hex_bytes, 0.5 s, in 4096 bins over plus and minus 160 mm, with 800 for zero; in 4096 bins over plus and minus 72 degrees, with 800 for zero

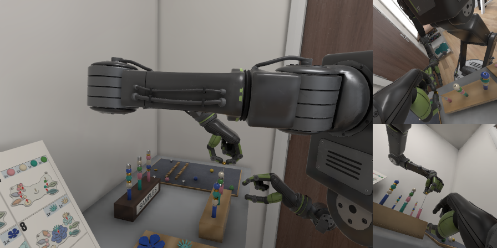R 201 343 648, -94 26 21, -21 -95 23, 15, tips 15 26 125, 15 68 125, 7 43 74, -10 40 66, -22 39 60. L 123 260 644, 0 100 -1, -99 0 13, 1, tips 18 -34 106, 19 -57 108, 6 -44 64, -10 -42 58, -22 -41 52. Base. Camera 404, 1 21 98, 100 -3 0

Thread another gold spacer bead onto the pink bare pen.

800800800800800800D8F8008008008008008008008008008008008008008008007FE7FE84A800800800FE9800800800800800800800800800800800800800800800800800800
